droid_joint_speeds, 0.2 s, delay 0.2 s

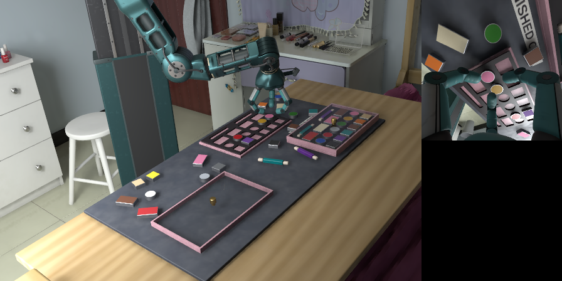R joints -73 18 85 40 -96 104, 134 411 48, -1 -1 -100, 91 -41 -1, 43, tips 0 -30 136, 26 15 137, -26 15 136. Torso joints 734. Base. Camera 1492 -46 730, -87 16 -47, 23 97 -10

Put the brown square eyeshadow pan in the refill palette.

[0.09, 0.07, -0.05, -0.29, 0.49, 1.04, 0.70, 0.000, 0.000, 0.000, 0.000, 0.000, 0.000, 0.000, 0.000, 0.000, 0.000, 0.000, 0.000, 0.00]
